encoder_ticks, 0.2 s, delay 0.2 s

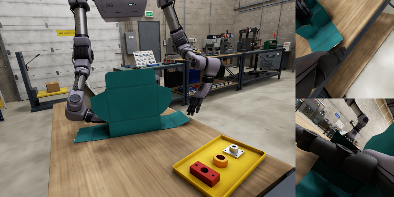R joints 9 2 49 70 -77 -124, 330 -78 -3, 6 47 -88, -4 88 47, 59, tips 123 11 37, 24 86 125, 5 85 124, -14 85 122, -36 86 110. L joints -15 22 93 33 -77 -86, 269 404 52, -5 43 -90, -9 90 43, 30, tips 56 -104 75, 30 -143 97, 5 -153 101, -20 -144 97, -44 -122 85. Torso joints 672. Base. Camera 1075 20 378, -95 8 -30, 11 99 -7
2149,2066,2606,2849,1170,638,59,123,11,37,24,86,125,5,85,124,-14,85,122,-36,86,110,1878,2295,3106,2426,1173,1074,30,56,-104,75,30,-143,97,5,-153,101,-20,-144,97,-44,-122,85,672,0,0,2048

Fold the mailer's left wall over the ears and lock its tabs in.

2149,2065,2587,2852,1182,622,56,124,12,38,24,85,125,5,81,125,-14,86,121,-36,86,110,1875,2297,3109,2427,1175,1074,30,56,-103,75,31,-143,97,5,-154,101,-20,-144,97,-44,-122,85,671,0,0,2048
